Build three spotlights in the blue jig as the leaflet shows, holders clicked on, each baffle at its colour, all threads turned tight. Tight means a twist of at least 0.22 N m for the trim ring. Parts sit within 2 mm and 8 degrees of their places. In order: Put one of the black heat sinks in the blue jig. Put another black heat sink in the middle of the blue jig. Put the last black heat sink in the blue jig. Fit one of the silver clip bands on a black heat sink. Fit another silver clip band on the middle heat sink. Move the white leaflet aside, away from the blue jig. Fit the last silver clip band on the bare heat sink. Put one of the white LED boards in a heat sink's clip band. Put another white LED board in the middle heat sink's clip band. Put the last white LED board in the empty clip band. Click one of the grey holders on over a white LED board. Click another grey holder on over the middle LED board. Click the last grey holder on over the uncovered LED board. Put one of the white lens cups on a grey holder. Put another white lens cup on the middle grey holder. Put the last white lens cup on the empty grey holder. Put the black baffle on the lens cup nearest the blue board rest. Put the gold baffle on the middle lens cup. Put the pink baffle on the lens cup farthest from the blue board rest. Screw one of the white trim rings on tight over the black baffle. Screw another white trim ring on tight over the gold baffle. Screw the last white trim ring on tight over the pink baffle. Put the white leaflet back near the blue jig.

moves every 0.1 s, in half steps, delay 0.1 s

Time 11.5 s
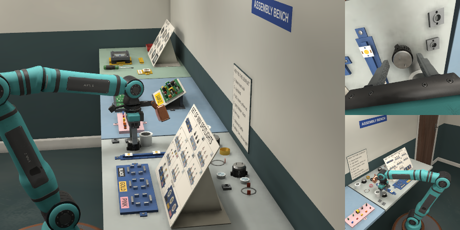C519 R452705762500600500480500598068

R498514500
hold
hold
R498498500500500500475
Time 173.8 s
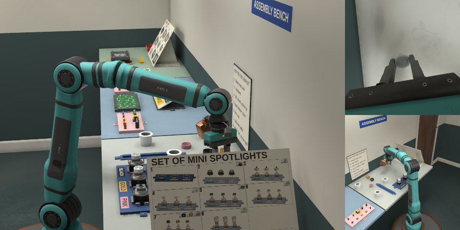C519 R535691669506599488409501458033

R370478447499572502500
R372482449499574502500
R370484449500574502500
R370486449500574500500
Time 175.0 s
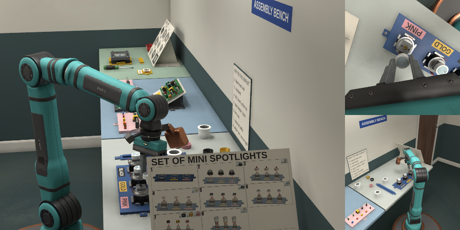C519 R470689642491599490425500566033

R477518490
R490508498500500500500
hold
hold
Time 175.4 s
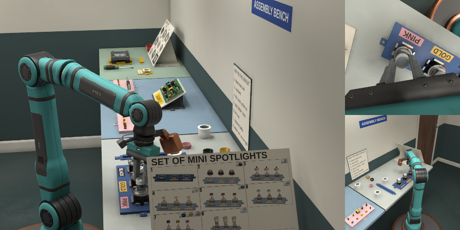C519 R467692641491599490426500567033

hold
R498502501
R498506501
R497510500
R497510500
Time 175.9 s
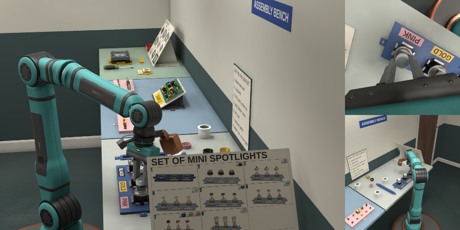C519 R467693641491599490425500567033

R498510501
R498508501
hold
hold
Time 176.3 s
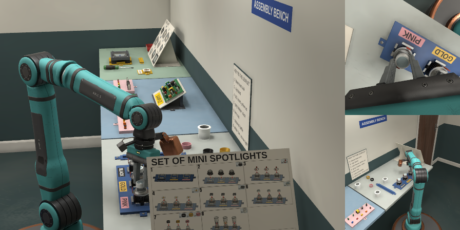C519 R467695641491599490425500567033

R497500503
hold
hold
R498498501500500500511
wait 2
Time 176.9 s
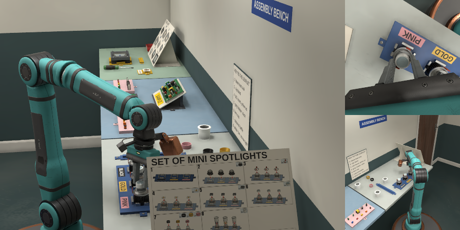C519 R467695641491599490425500567044

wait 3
R498484501
R498470504
R508456519
R521452539500498500500
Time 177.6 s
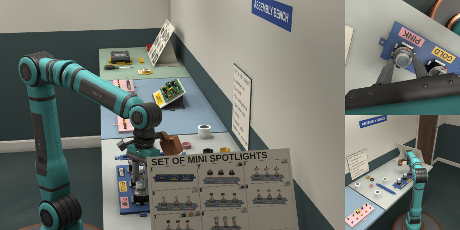C519 R467693641491599490425500567044

R540462568502494499500
R554476593502488499500
R562490609503484498500
R567500615503480498515
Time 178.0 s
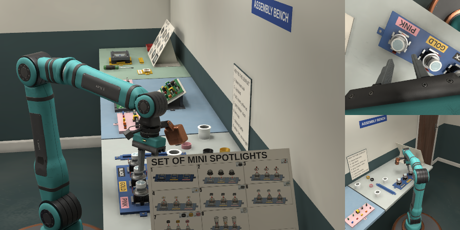C519 R473687651491599490423500564044

R568506616505478497500
R568512618507476496500
R567514618507474496500
R569516617507472496500
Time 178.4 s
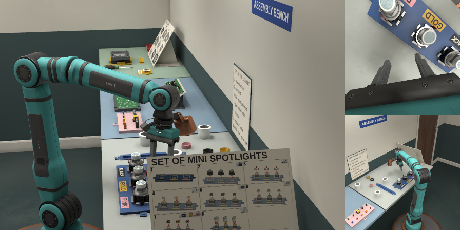C519 R487688673494599491415500553059

R570518617507472496500
R569518618507472496500
R569520618507472497500
R568520617507470497500
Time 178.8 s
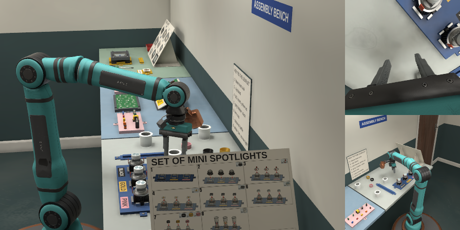C519 R499691693497600493407500538059

R568522616508472497500
R567522617508472498500
R568520617508474498500
R569522616508474498500
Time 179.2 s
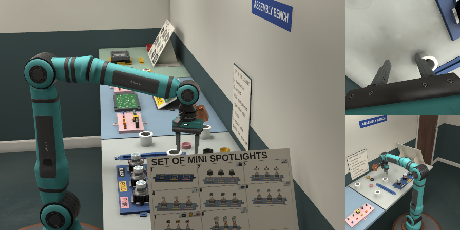C519 R509694710499600495403500524059

R568522615506478499500
R568522615506480499500
R561522608506484497500
R555522595504486498500
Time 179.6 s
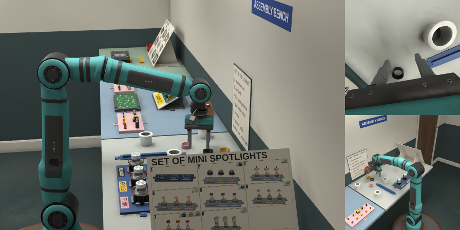C519 R521698730499600498400499510059

R541522571
R529520549
R515512525502498500500
hold
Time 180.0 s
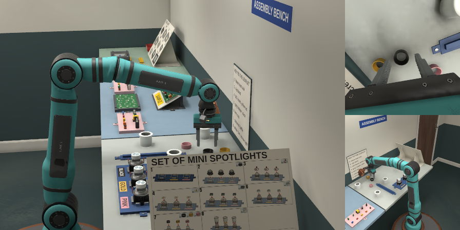C519 R529702744500600499400500504059

hold
R498500500
hold
hold
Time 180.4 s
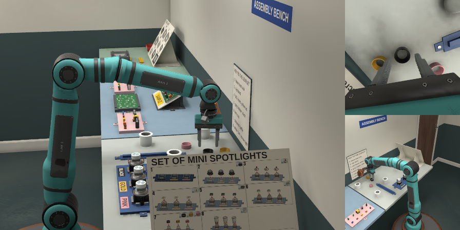C519 R530703745500600500400500503059

hold
hold
R498498498
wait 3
R498508500
R498520500
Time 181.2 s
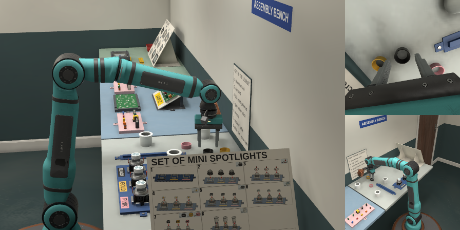C519 R530703745500600500400500503059

R500532500
R500534500
R500528500
R498520500
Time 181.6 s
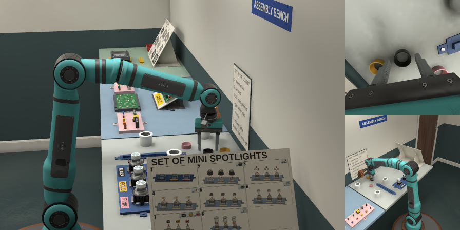C519 R530709745500600500400500503059

R496512500
R498504500
hold
hold
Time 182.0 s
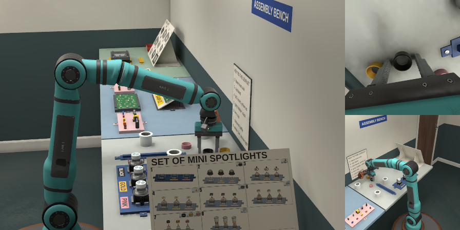C519 R530711745500600500400500503059

R498498500500500500475
hold
hold
hold
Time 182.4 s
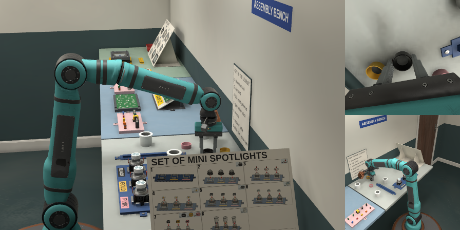C519 R530711745500600500400500503042

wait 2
R498478498
R494458496500502498500
R482426489500512498500
R461408477500524500500
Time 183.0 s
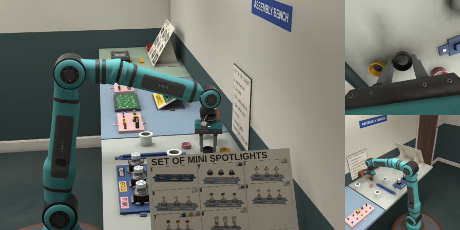C519 R529706744500600500400500505042

R436408461500538500500
R415420448500548500500
R399440439500556500500
R392454435500562500500
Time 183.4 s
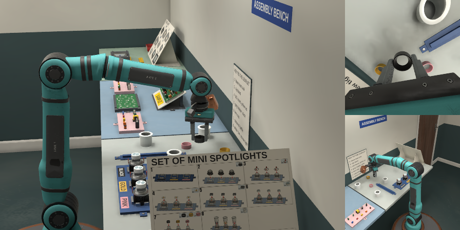C519 R517691736500600500405500531042

R389466432500568500500
R386470430498572501500
R386476430498574501500
R385480431498574501500
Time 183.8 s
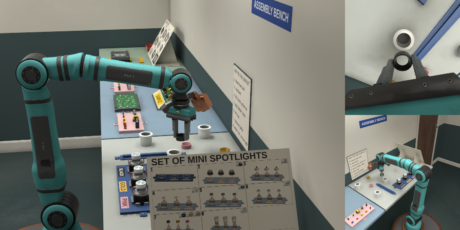C519 R500687726501600500423500563042

R384484430499572501500
R383486431499568502500
R383492429500564500500
R385498430500558500500
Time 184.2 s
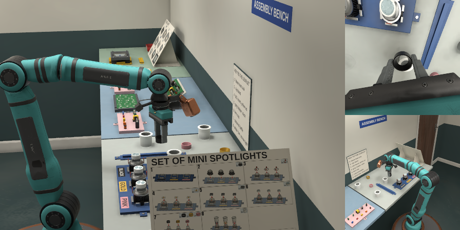C519 R480684714500600500456500590042

R393506435499548502500
R405514442497538501500
R432522459498524501500
R456526473
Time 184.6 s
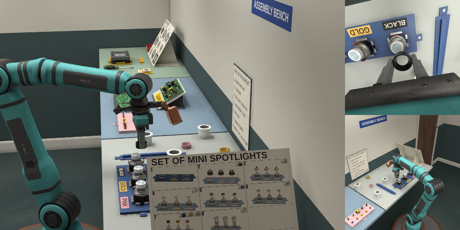C519 R463686703500600501483499599042

R480520487
hold
hold
hold
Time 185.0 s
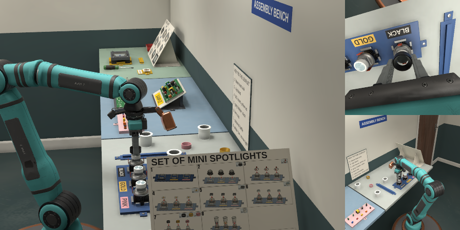C519 R459689700500600500486500599042

R498502500
R498506500
R498510500
R498512498
R498512498
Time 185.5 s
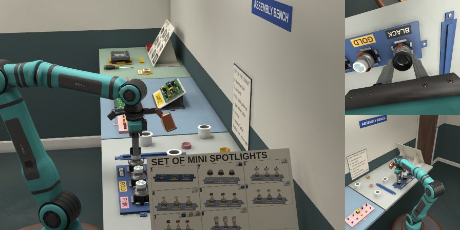C519 R459690700500600500486500599042

R498512500
R498508500
hold
hold
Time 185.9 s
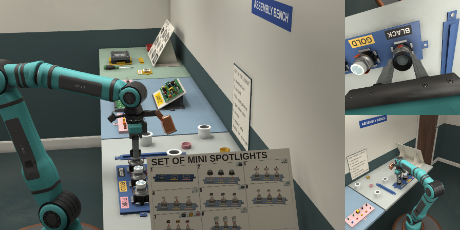C519 R459692700500600500486500599042

hold
R500498500500500500511
hold
hold
hold
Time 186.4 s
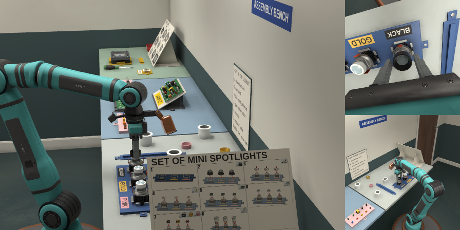C519 R459692700500600500486500599053

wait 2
R498480500
R502464502
R520450513500504500500
R547452525500512500500
R579466541500526500500
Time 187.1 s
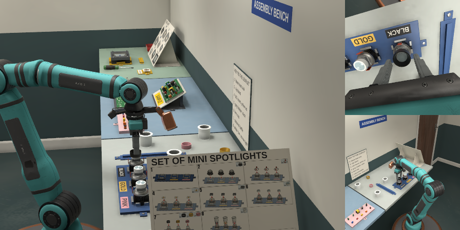C519 R460688701500600500487500599053

R603484552500538500506
R614502560500550500500
R617512563500560500500
R618518564502566498500
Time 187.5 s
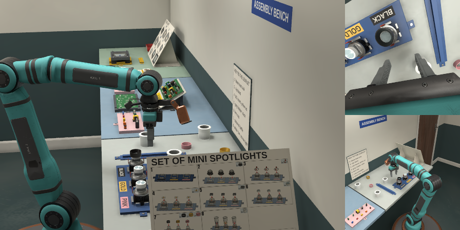C519 R478684710499600499511501599059

R620520564502572498500
R616524564501574498500
R617526564502576499500
R617528563500578500500
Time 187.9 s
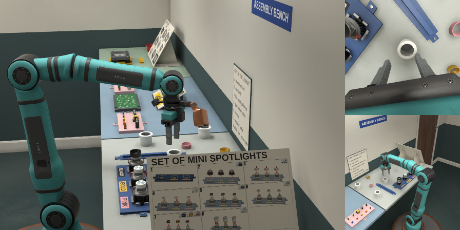C519 R499688721500600500552500586059

R618528562500578500500
R616528563500574500500
R615528563501570499500
R617530564501566498500
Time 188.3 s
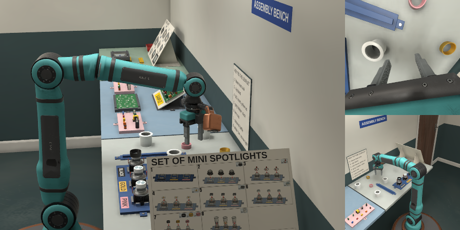C519 R517693731499600500581501558059

R615530561501560498500
R608532559501550498500
R595530551501540498500
R571528539500524498500
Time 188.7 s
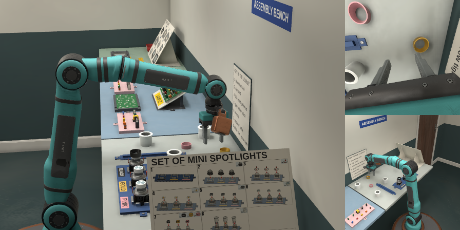C519 R537698741500600500597500525059

R546524525500512500500
R522516514
hold
hold
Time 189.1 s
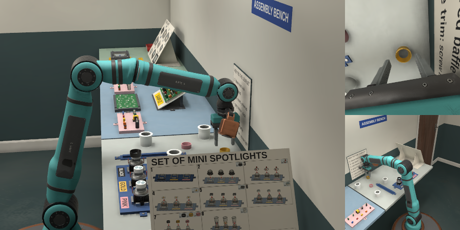C519 R548703747499600500599501514059

hold
R498510500
R498522500
R498532500
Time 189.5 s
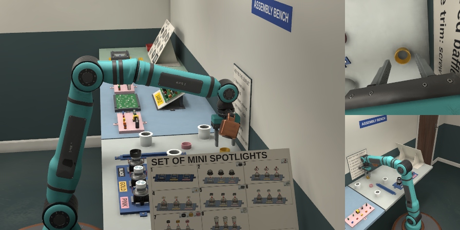C519 R548705747500600500599500514059

R498534500
R498528500
R498520500
R498512500
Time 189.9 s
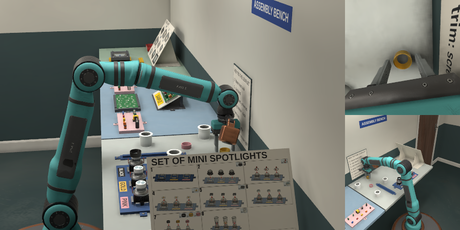C519 R548710747500600500599500514059

hold
hold
hold
R498496500500500498475
hold
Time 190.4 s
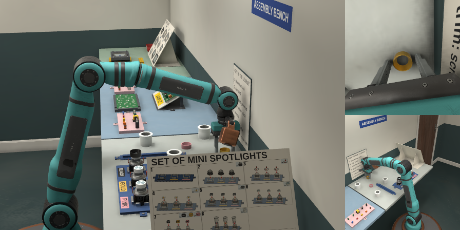C519 R548711747500600500599500514059

hold
hold
hold
hold
R498498500500500500504
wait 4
R498478500
